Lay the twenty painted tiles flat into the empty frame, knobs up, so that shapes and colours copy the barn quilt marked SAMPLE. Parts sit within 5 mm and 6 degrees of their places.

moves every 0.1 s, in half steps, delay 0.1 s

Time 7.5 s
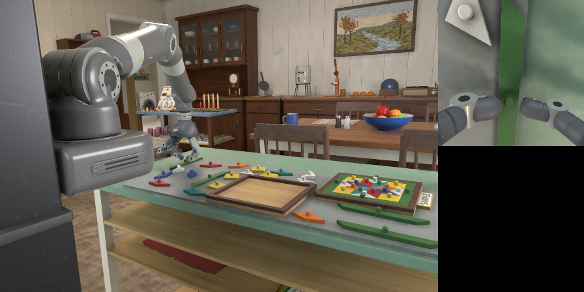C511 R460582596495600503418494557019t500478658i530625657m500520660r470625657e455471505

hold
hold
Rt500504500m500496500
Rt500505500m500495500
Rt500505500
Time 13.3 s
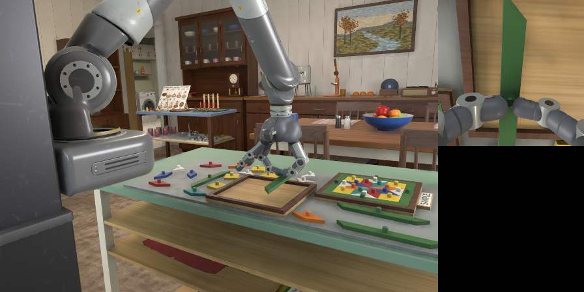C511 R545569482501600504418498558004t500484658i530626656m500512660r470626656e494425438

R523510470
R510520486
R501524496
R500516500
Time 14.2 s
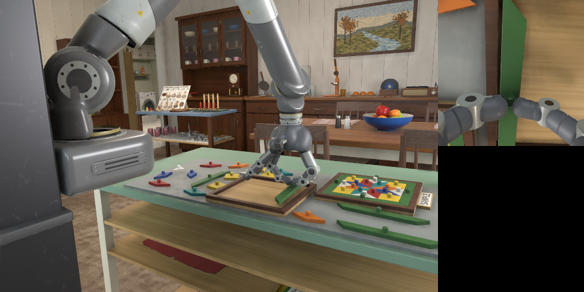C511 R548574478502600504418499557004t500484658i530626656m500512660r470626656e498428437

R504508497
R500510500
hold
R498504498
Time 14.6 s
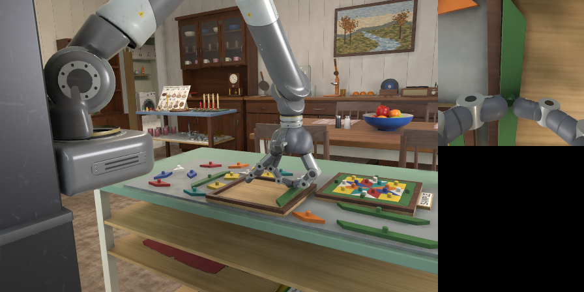C511 R549576478502600503418500557004t500484658i530626656m500512660r470626656e498429438

R498506498498500502500
R500508500495500505500
R502508502494500503500
R504510499496500503500
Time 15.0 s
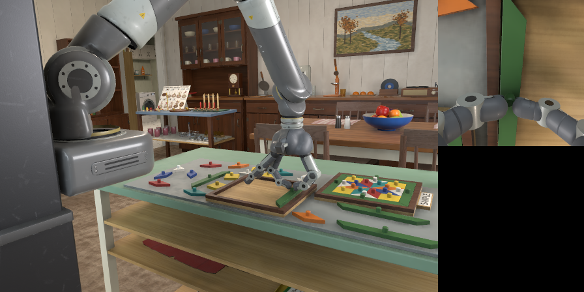C511 R549577478500600501418500557004t500484658i530626656m500512660r470626656e499431440

R504508497
R504506497
R500504500
hold
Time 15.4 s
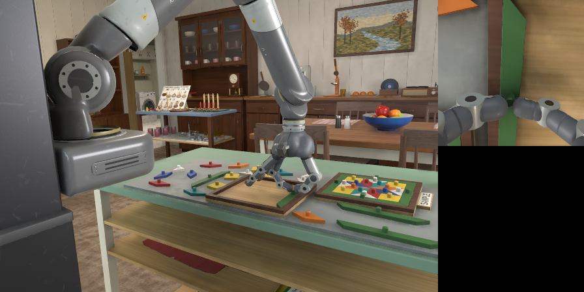C511 R549579478499600500418500557004t500484658i530626656m500512660r470626656e501432440

hold
Rt500504498m500494497
Rt500501499m500498499
Rt500499500m500501500
Rt500498500m500502500
Rt500496500m500504500
Rt500495500m500505500
Ri500499501m500506500r500499501
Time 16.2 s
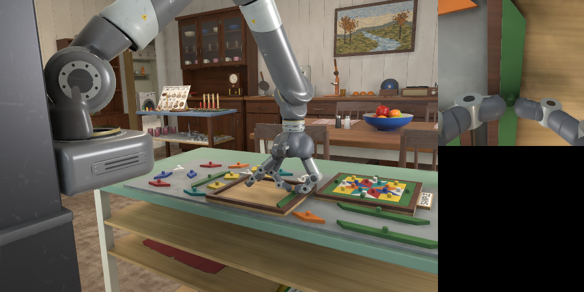C511 R549579478500600500418500557011t500481658i530626656m500515660r470626656e500432441

hold
hold
hold
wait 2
R500496500
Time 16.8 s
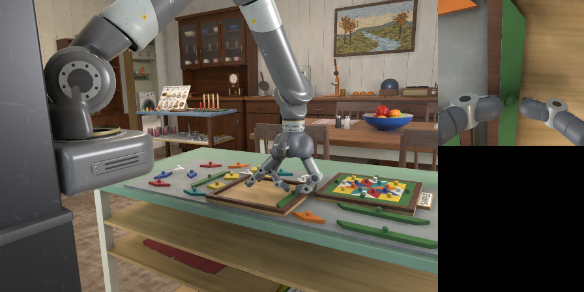C511 R549579478500600500418500557017t500479658i530625657m500519660r470625657e501432441

R500482500
R504468497500498500500
R515464490
R527470481500498500500
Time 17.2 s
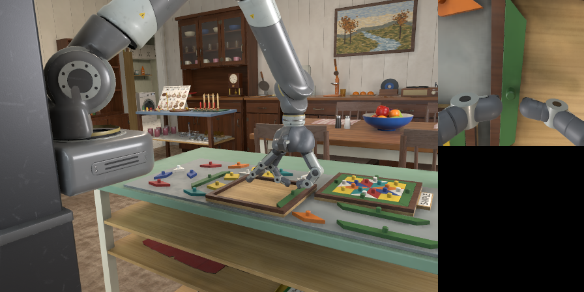C511 R551573476500600500418500557017t500479658i530625657m500519660r470625657e498429438

R546484470500496502500
R563494461502492502500
R571500452503492504500
R576500447503492504500
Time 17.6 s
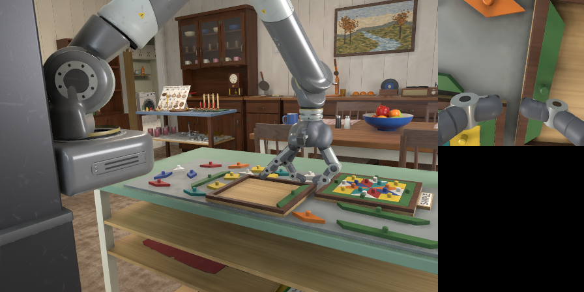C511 R563571468498600501415498552017t500479658i530625657m500519660r470625657e504432431

R579500449502492502500
R579502449500492502500
R578504447500492502500
R576508447502492500500
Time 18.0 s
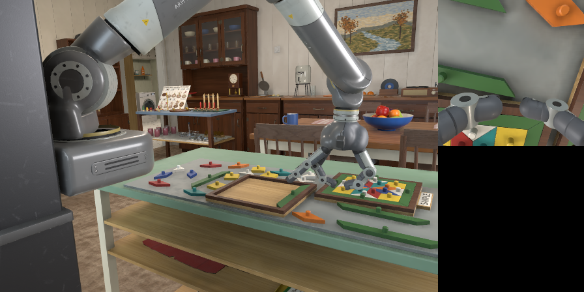C511 R580571456495600502412495547017t500479658i530625657m500519660r470625657e512441424

R569518452502494500500
R559526462500494502500
R544526473
R527520481500498498500
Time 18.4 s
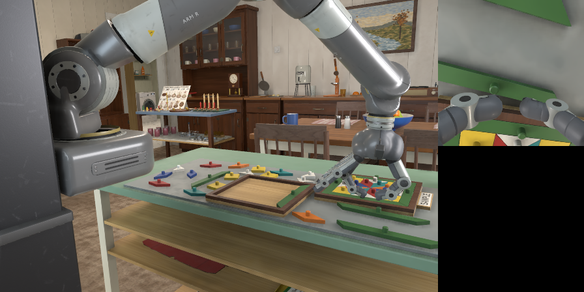C511 R593576447494600502410493542017t500479658i530625657m500519660r470625657e520452420

R513510490
hold
hold
hold
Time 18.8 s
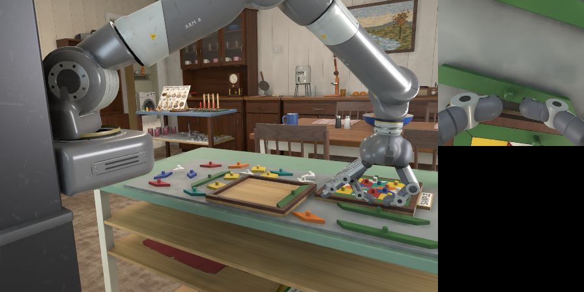C511 R595578446495600502409494542017t500479658i530625657m500519660r470625657e520454419

hold
hold
R500498502
hold
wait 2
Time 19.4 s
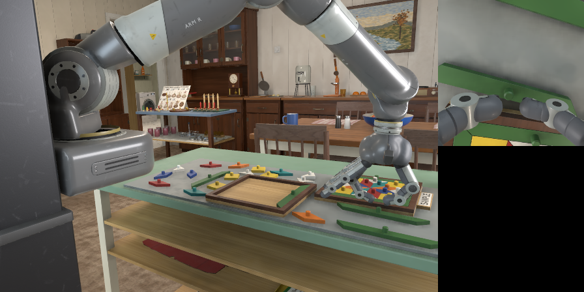C511 R595577446495600502409494542017t500479658i530625657m500519660r470625657e520454420

R500514500t500506500m500495500
R500524500502500502500
R500522500t500506500m500495500
R500512500500500500500t500504500m500495500
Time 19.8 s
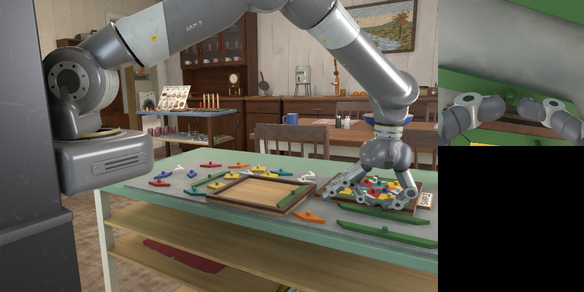C511 R595581446494600503410493542008t500484658i530625657m500515660r470625657e522456419

Rt500503500m500495500
Rt500499500m500499500
Rt500500498i500498502m500497498r500498502
R500500500t500501498i500495505m500496497r500495505
R500492500i500493506r500493506
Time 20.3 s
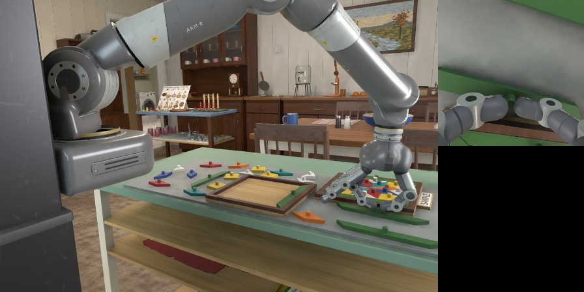C511 R595581446494600503409494542006t500484658i530624657m500513660r470624657e522456419

R500480500t500503499i500494505m500496498r500494505
R500462500i500494505m500495498r500494505
R500450500t500504499i500493505r500493505
R500450500t500504498i500493505m500494497r500493505
